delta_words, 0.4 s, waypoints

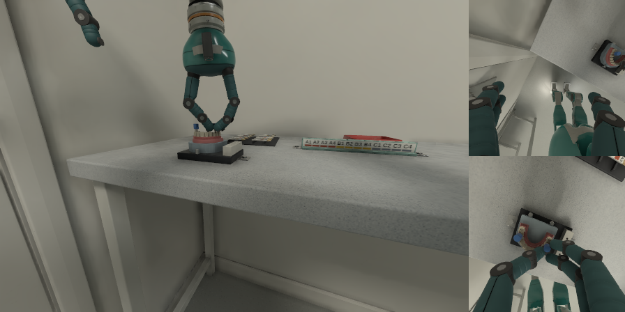R -38 13 310, 5 100 5, 99 -6 9, 3, tips 0 -11 144, 12 13 146, -12 5 145. L -267 -110 239, 0 100 0, 99 0 10, 126, tips 0 75 145, 12 -74 147, -12 -74 147. Base. Camera 82, 0 24 97, 100 0 0

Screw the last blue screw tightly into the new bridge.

R right 3 away 2 ccw 19 open 7t500494501i500502500m500502500 L right 0 B500500500
